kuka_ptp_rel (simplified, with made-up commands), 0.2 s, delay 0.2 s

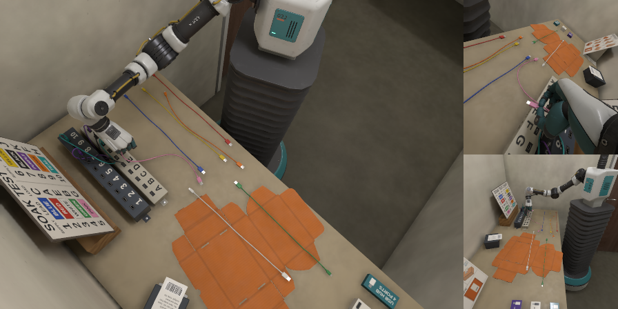R joints 30 37 67 67 -102 -77, 451 -423 935, -11 -2 -99, 30 95 -5, 0, tips 18 38 106, 19 52 108, 6 44 67, -10 42 59, -21 41 53. Torso joints 458. Base. Camera 867 -26 2041, -41 -2 -91, -28 95 11

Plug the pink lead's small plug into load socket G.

PTP_REL {A1 2.24, A2 -2.87, A3 -1.63, A4 -2.92, A5 -1.31, A6 -1.50}
GRIP(0.2)
SET_base({forward 3.7, left -0.1, turn_left -2.21})
